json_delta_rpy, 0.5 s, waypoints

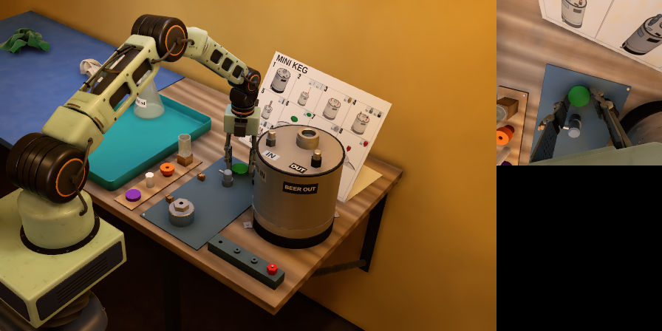R 653 30 819, 0 0 -100, 51 -86 0, 48. Base. Camera -428 -765 1813, 65 46 -60, 60 -79 5

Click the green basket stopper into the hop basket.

{"arm": {"position": {"x": -5.9, "y": -36.6, "z": 169.4}, "rotation": {"roll": -0.1, "pitch": 0.4, "yaw": 30.1}, "grip": 0.25}, "base": {"forward": 0.0, "left": -0.1, "turn_left": 0.0}}
